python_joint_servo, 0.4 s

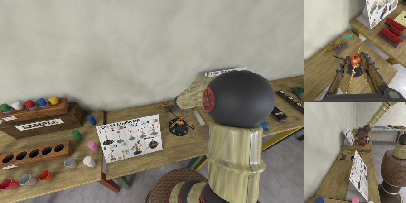R joints 19 -8 40 112 -75 17 -81, 516 -248 1031, 38 -43 -82, -74 -67 1, 37. Torso joints 250. Base. Camera 50 163 1741, 64 -23 -74, -33 -94 0
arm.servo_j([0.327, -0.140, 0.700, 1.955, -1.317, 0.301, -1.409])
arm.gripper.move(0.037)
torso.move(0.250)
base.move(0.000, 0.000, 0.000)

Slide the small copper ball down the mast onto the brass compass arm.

arm.servo_j([0.325, -0.172, 0.842, 1.880, -1.424, 0.295, -1.296])
arm.gripper.move(0.027)
